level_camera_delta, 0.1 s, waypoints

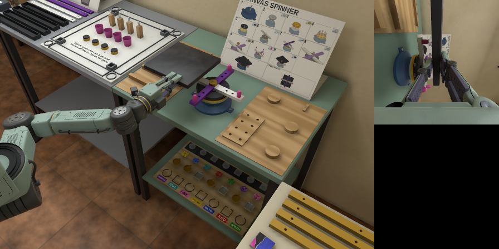R -52 701 910, 61 0 79, 0 -100 0, 17. Base. Camera 836, -1 71 70, 100 1 0

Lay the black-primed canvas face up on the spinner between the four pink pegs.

R548500473500501500491 B501500500
